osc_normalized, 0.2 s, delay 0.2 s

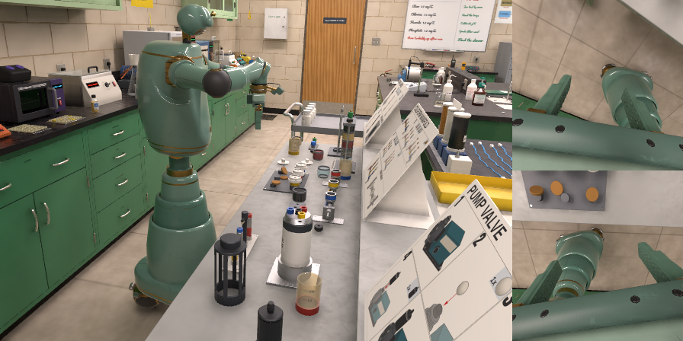R 359 -255 278, 0 0 -100, 0 -100 0, 110. L 378 355 177, 0 0 -100, 1 -100 0, 74. Base. Camera 311 -1869 645, 3 94 -33, 100 -2 3

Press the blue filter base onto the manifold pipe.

[0.000, 0.000, 0.000, 0.000, 0.000, 0.000, -1.00, -0.001, 0.000, 0.002, 0.000, 0.000, 0.000, -0.34, 0.104, -0.260, -0.052]
